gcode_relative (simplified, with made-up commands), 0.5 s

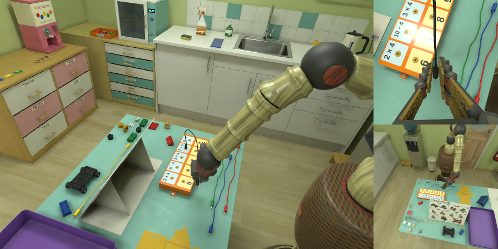R 634 31 102, 19 -42 -89, -90 -43 0, 12. Base. Camera 486 689 887, 25 -76 -60, -93 -36 6

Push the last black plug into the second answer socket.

G91 G1 X16.3 Y-19.8 Z10.1 A-17.7 B-8.3 C10.2 S0.3
